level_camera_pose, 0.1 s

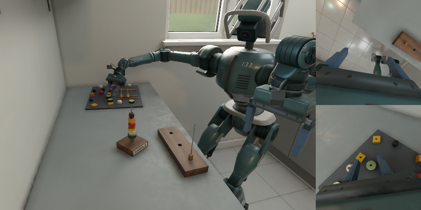R -268 449 1102, -31 70 -64, -90 0 44, 49. L 285 276 417, 0 100 0, -59 0 80, 110. Base. Camera 508, 1 42 91, 100 -3 0
R433612526469570436410500544049 L571569354500600500441500580110 B500500500

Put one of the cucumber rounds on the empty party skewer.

hold
